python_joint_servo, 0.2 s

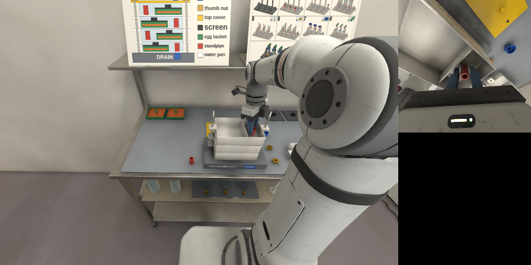R joints 3 4 109 -8 74 -48, 455 -53 173, -12 -13 -98, 74 -67 0, 25. Torso joints 386. Base. Head 1 43. Camera 6 152 572, 73 2 -68, 2 -100 0
arm.servo_j([0.057, 0.072, 1.898, -0.142, 1.288, -0.840])
arm.gripper.move(0.025)
torso.move(0.386)
base.move(0.000, 0.000, 0.000)
head.move(0.025, 0.752)

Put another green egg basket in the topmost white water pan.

arm.servo_j([0.056, 0.056, 1.855, -0.140, 1.345, -0.848])
